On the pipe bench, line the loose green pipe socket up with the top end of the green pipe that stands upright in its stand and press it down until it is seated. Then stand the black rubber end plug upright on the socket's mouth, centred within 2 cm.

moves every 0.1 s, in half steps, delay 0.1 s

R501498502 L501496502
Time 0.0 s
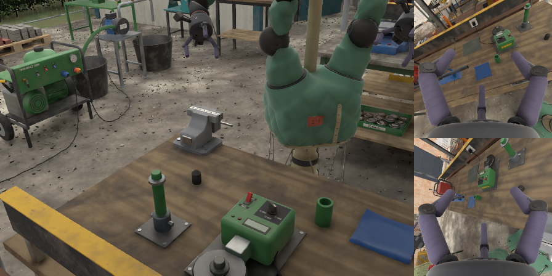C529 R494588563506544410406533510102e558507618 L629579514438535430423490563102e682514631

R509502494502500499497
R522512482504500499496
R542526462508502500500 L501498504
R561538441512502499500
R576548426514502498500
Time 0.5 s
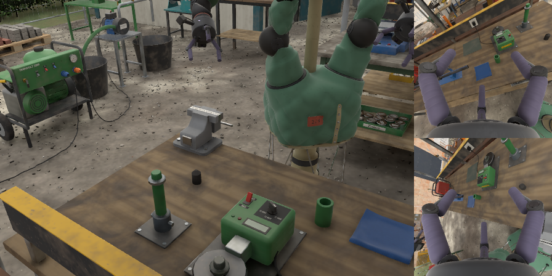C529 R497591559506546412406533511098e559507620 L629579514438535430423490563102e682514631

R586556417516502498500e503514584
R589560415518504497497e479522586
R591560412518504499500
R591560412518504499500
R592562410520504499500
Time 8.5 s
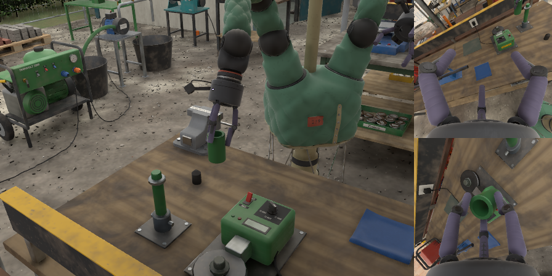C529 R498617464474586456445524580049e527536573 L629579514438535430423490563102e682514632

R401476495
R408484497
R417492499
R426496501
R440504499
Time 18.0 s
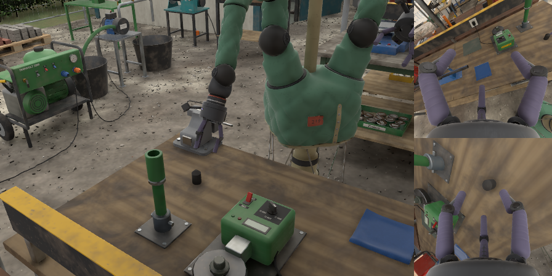C529 R490660527468585458457526586070e534545608 L629579514438535430423490563102e682514631

R494526493
hold
hold
R501498502
hold
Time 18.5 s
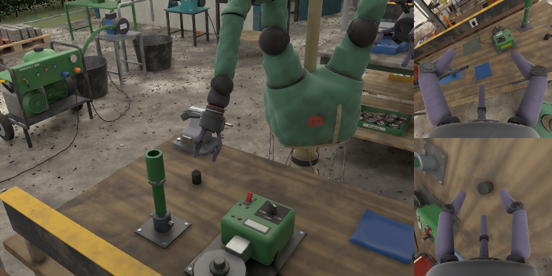C529 R489667526469585458457526586070e532550604 L629579514438535430423490563102e682514631

hold
hold
hold
R499498502
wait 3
R494514493500500500496
R488532487500500500491e485530473
R482550480e480546464
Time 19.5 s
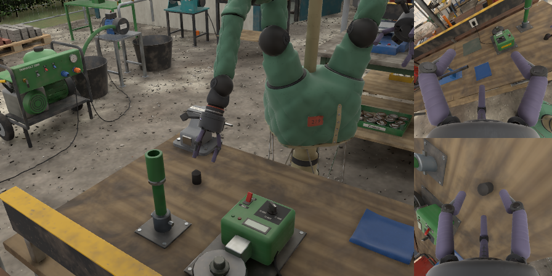C529 R488668526468585458457526586070e531550604 L629579514438535430423490563102e682514631

R479556476498502501488e480552462
R482554478e481546466
R485546483498500501495e484544471
R488534487e486532477
R492524492
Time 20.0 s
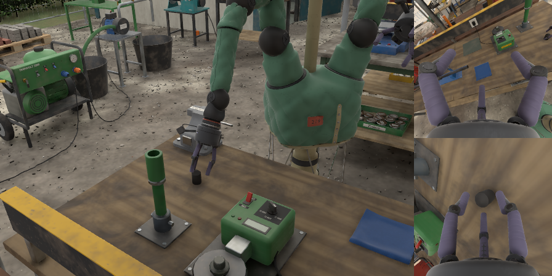C529 R485679521468585459457526587056e527559597 L629580514438535430423490563102e682514631

R495514495
hold
hold
R501498502500500500475
hold
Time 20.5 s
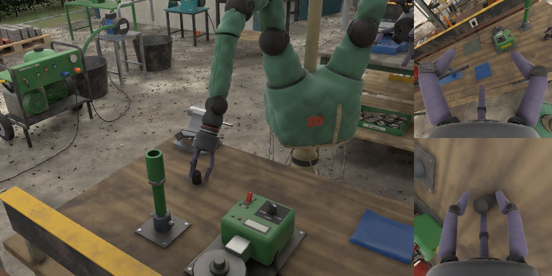C529 R483682520468585458457526586056e526562595 L629579514438535430423490563102e682514631

R501496502
hold
hold
hold
hold
hold
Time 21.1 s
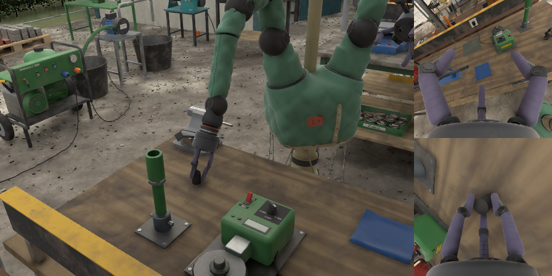C529 R483682520468585458457526586036e526562595 L629579514438535430423490563102e682514631

hold
hold
R501476502
R501452502
R500420500
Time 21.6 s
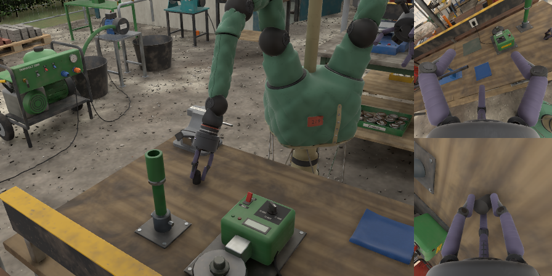C529 R483682520469585458457526586034e526561595 L629580514438535430423490563102e682514631

R500394500
R498372494
R496362486
R491362475
R487364466500498500500
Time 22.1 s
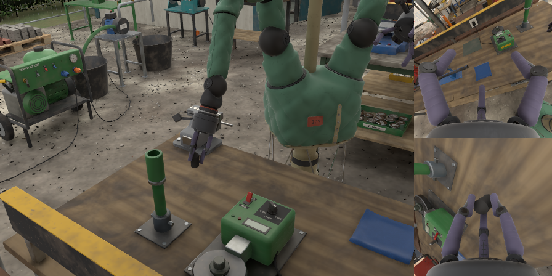C529 R483662519468585458457527586034e524544597 L629579514438535430423490563102e682514631

R484370455500496500500
R481374443500494500500
R476380434
R472384425500494500500
R470386417500494500500
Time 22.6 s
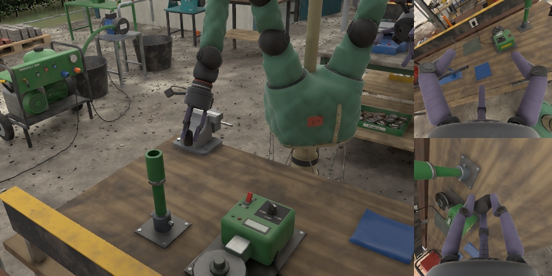C529 R479637509469585458455526585034e520525595 L629579514438535430423490563102e682514631

R469390415500494500500
R469398413500494500500
R469410415499494498500
R469426415
R469440415498496501500
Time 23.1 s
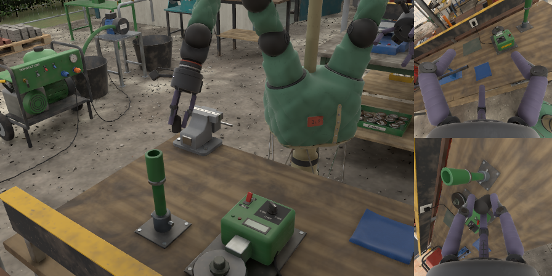C529 R472617492471586457452525584033e518522590 L629579514438535430423490563102e682514631

R470458417
R471474421
R472486427
R476494434
R479502443
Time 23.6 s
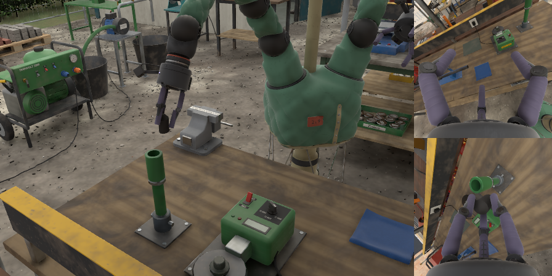C529 R466610476472586457451526583033e515529579 L629579514438535430423490563102e682514632

R484512457
R490520471
R494522485
R498520494
R500518500
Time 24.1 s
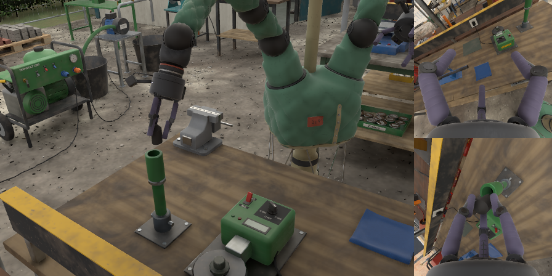C529 R463613467472585456451526583033e513536571 L629579514438535430423490563102e682514632

hold
hold
hold
hold
R503496503
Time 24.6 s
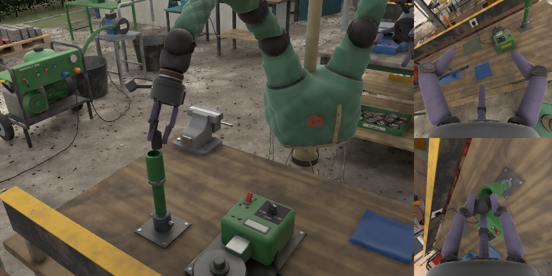C529 R462615466471585456451526583033e513537570 L629579514438535430423490563102e682514632

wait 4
R503494503
hold
hold
R503496503
hold
R503496503
hold
R503498503
R501504504
R501508504499500498500
R501512504
R501510504
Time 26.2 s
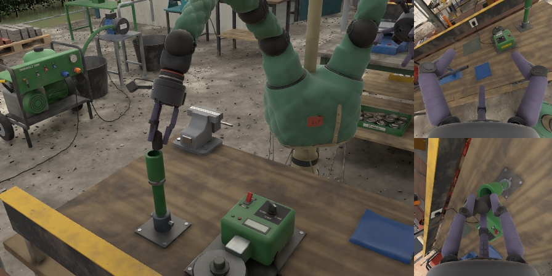C529 R463616467472585456451526583033e513537570 L629579514438535430423490563102e682514632

R501508504
R501504504
hold
hold
hold
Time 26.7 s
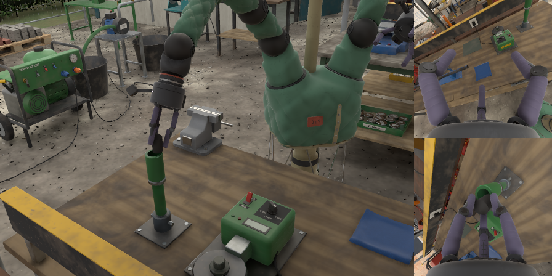C529 R462618467472585456451527583034e512537570 L629579514438535430423490563102e682514632

R502498501
R501498502500500500526
hold
hold
hold
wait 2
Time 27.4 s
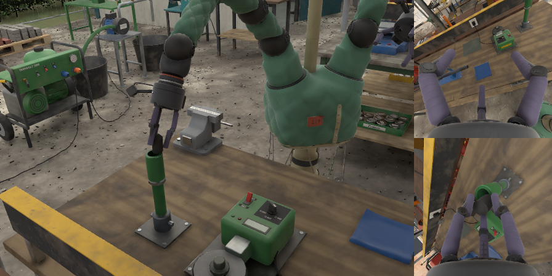C529 R462619467472586456451526583043e512538570 L629579514438535430423490563102e682514632

hold
R506486507
R507476511
R510458516
R514444523
